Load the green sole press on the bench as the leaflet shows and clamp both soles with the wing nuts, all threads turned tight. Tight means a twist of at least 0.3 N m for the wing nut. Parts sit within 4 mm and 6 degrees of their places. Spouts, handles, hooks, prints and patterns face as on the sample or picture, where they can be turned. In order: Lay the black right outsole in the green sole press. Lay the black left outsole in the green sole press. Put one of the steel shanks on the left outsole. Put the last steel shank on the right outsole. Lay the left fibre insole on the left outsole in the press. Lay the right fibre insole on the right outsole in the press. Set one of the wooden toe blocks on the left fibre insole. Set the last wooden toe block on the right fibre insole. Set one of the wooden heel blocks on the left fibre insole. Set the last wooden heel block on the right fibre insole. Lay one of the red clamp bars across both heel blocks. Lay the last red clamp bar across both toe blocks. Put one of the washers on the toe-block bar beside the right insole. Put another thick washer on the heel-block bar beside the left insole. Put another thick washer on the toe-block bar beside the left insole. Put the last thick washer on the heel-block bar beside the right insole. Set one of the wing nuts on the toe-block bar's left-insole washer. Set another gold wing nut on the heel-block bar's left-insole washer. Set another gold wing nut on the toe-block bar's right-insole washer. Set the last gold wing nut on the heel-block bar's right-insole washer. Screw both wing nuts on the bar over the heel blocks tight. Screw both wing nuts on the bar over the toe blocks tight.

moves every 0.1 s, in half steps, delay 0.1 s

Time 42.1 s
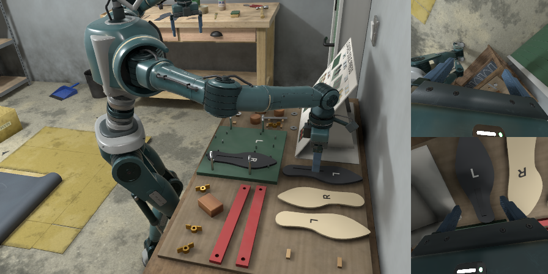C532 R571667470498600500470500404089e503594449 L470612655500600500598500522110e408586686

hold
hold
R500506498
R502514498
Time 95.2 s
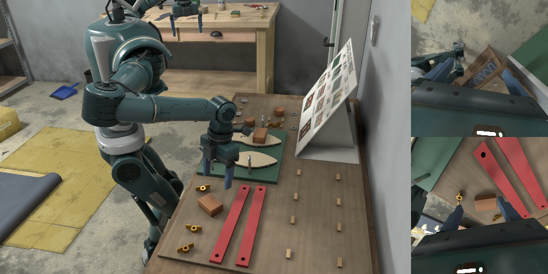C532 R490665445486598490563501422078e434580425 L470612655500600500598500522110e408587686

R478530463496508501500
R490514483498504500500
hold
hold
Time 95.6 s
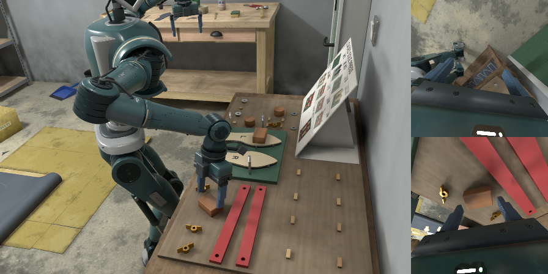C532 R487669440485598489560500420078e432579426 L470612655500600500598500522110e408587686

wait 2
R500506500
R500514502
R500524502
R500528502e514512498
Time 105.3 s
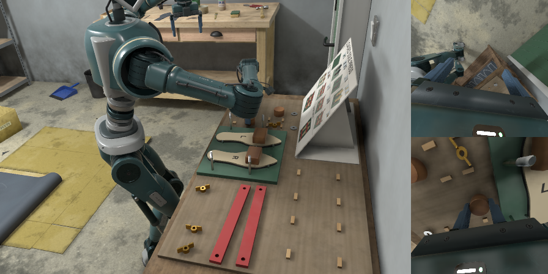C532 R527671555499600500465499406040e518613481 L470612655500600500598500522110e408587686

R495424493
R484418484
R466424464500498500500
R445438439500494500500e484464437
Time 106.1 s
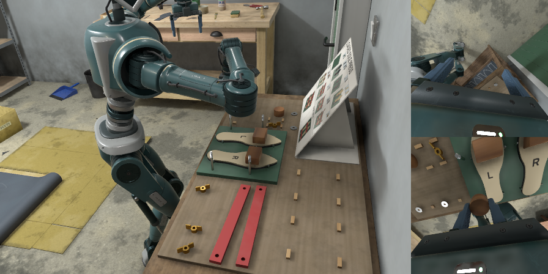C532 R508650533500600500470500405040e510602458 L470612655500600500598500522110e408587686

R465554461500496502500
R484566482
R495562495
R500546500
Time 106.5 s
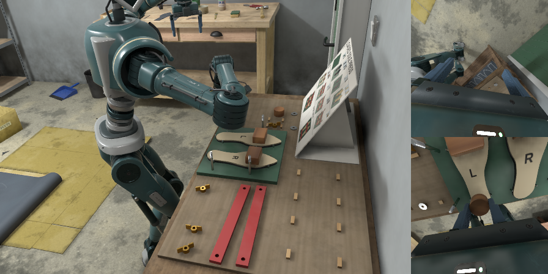C532 R503663528499600500471499404040e505607453 L470612655500600500598500522110e408587686

R500526500
hold
hold
hold
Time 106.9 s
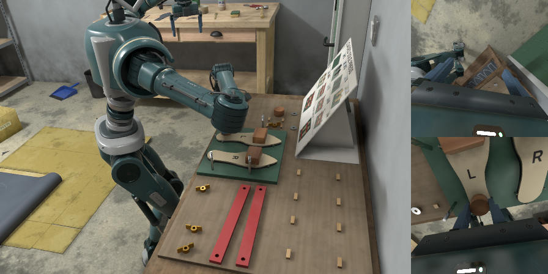C532 R503666528499600500471500404040e505608453 L470612655500600500598500522110e408587686

hold
R502500500
R502504500
R500510500
R498512500
R500510500
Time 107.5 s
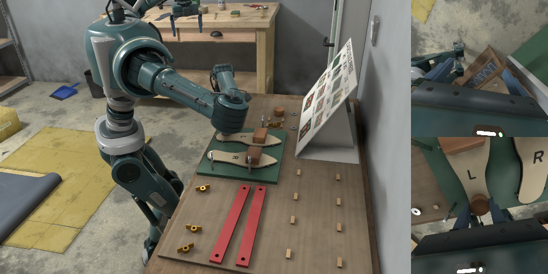C532 R503667528499600500471499404040e504609453 L470612655500600500598500522110e408587686

R500510500
R500512500
R500510500
R500500500
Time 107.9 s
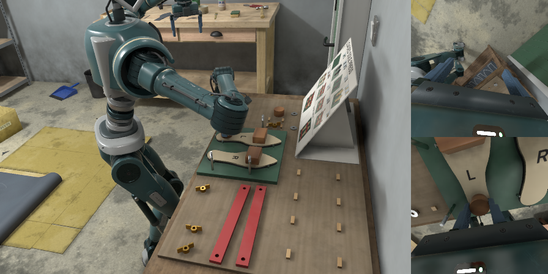C532 R503669528499600500471499404040e504610453 L470612655500600500598500522110e408587686

hold
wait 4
R500500500500500500514
hold
hold
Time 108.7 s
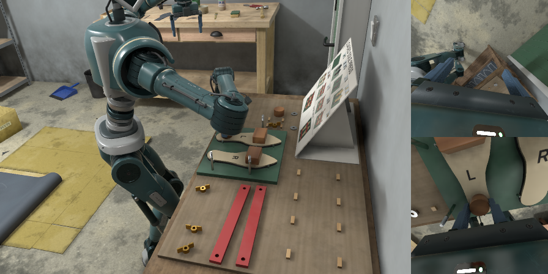C532 R503669528499600500471500404052e504610453 L470612655500600500598500522110e408587686

hold
hold
R500492500
R500480500
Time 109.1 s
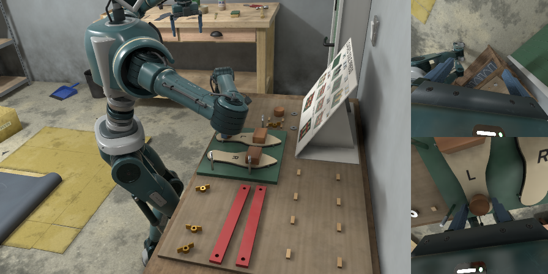C532 R503669528499600500471500404054e504609453 L470612655500600500598500522110e408587686

R504464500
R510450503
R525456509
R548472520
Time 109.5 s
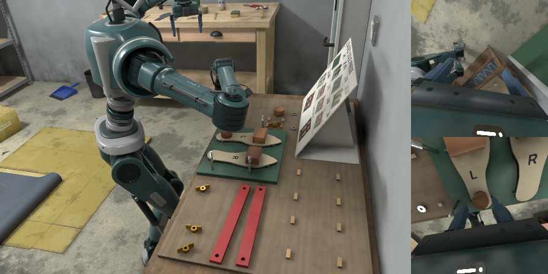C532 R506660529499600500471500404054e506606453 L470612655500600500598500522110e408587686

R568488535500504500500
R585496549502510500500
R595498560508524503500
R600500571511544505500
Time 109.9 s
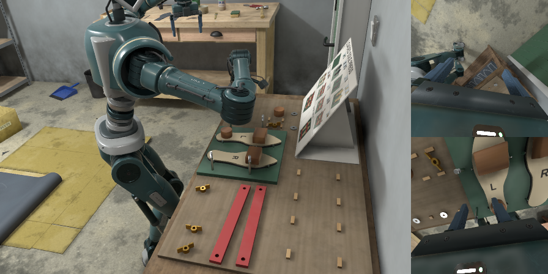C532 R524658539498600502462501407054e512607463 L470612655500600500598500522110e408587686

R601504581515564510500e532508568
R603508591519578512500
R603522595518580516500
R599540597518576518500
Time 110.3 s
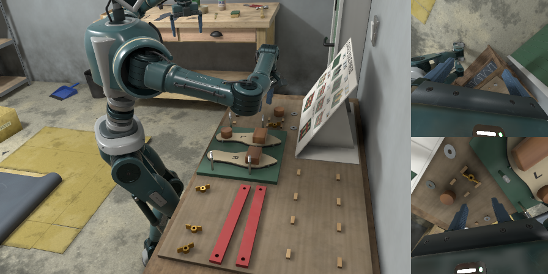C532 R546661558492598516420504440054e519610481 L470612655500600500598500522110e408587686

R580544583514562516500
R553538559509542511500
R528522532505522505500
hold
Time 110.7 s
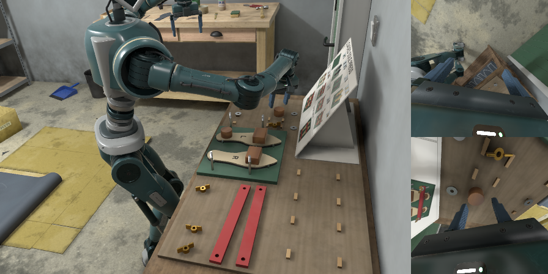C532 R558668572490596526405498470054e520614496 L470612655500600500598500522110e408587686

R504502500
hold
hold
R500504500
R500512498
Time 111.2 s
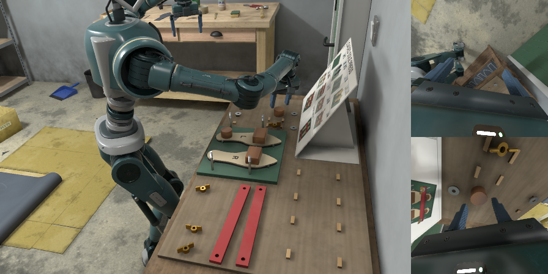C532 R559668572491596526405499470054e520615496 L470612655500600500598500522110e408587686

R500522498
R502530498
R502528500
R500518500
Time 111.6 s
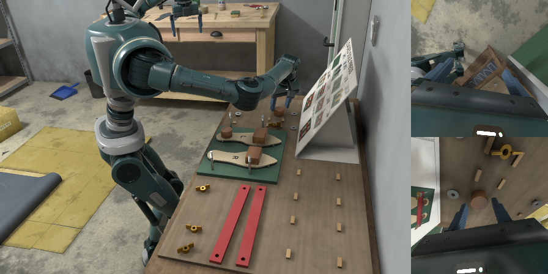C532 R559674571491596526405499470054e520617497 L470612655500600500598500522110e408587686

R498510500
hold
R500500500
hold
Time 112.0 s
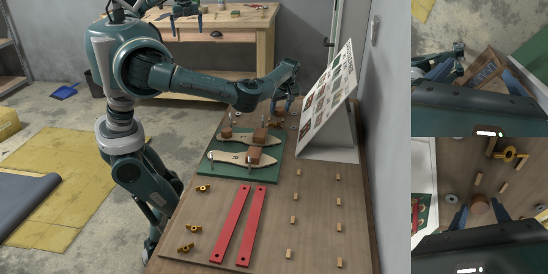C532 R559675571491596526405499470054e519617496 L470612655500600500598500522110e408587686

R500498500500500500476
R500500500
hold
hold
hold
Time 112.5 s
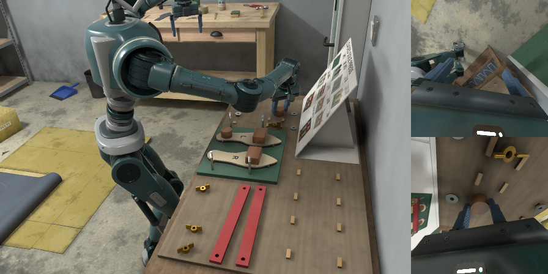C532 R559675571491596526405499470040e519617496 L470612655500600500598500522110e408587686

R500492500
R498478500500498500500
R487456490500494500500
R471434476498486500500
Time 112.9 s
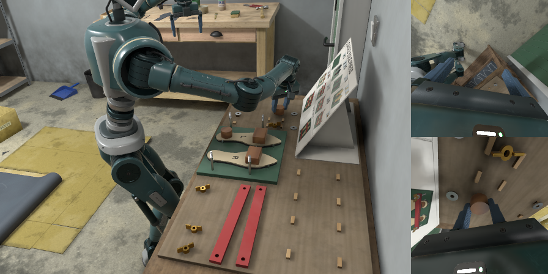C532 R558670571490596526405499468039e520615495 L470612655500600500598500522110e408587686

R453428458498478498500
R433432439496468498500
R423450426496464500500
R417474419498462502500
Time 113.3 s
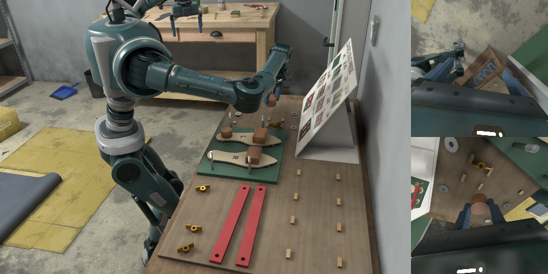C532 R545656558487597522414500449039e518610479 L470612655500600500598500522110e408587686

R414492413498460502500
R411500406498460502500
R410502400498460502500
R408502394500460502500
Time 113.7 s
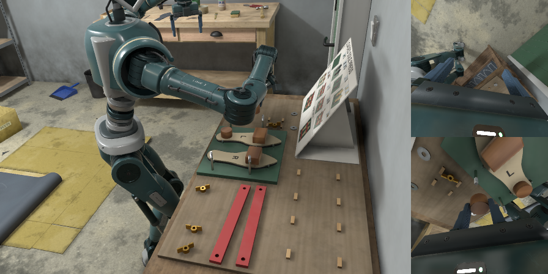C532 R526655538481597516433499426039e509609459 L470612655500600500598500522110e408587686

R405506387500460502500
R404512381500462504500
R408526382500462504500
R413542386501464504500
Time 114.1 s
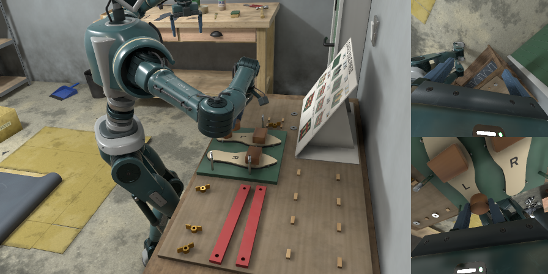C532 R506658513476597511457499410039e490602438 L470612655500600500598500522110e408587686

R429544408501472504500
R453534440500482502500
R476520467500490502500
R492506487
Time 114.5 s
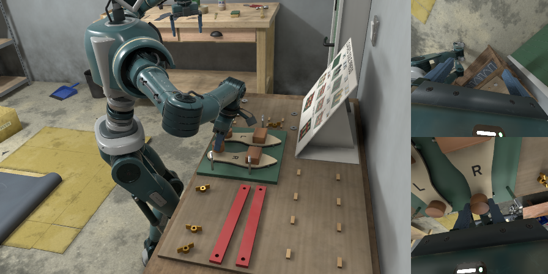C532 R494665498473596508471500404039e476594429 L470612655500600500598500522110e408587686

hold
hold
hold
R500504500
R500508500
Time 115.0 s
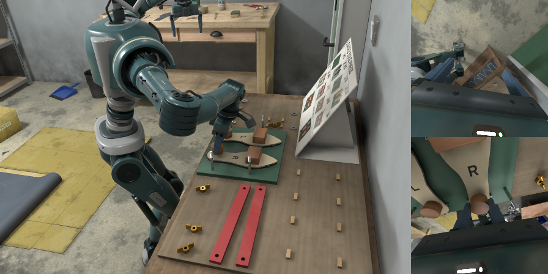C532 R494665498472596508471500404039e475594429 L470612655500600500598500522110e408587686

R502512500
R502512500
R500512500
R500510500
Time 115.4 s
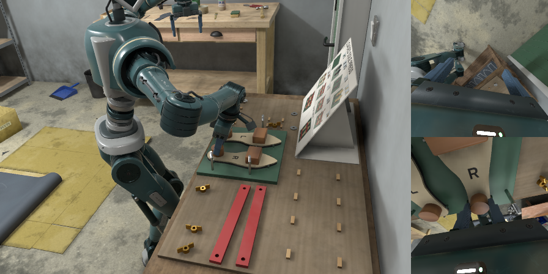C532 R494668498472596508471500404039e476594429 L470612655500600500598500522110e408587686

R500508500
R502506500
R500500500
hold
hold
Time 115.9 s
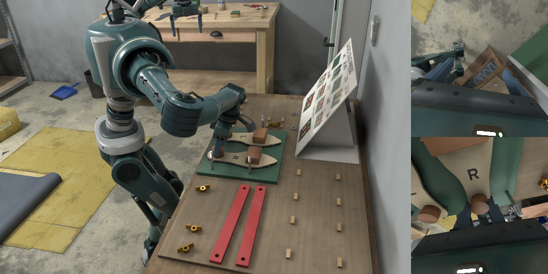C532 R494668498472596508471500404039e476595429 L470612655500600500598500522110e408587686

hold
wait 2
R500500500500500500513
hold
hold
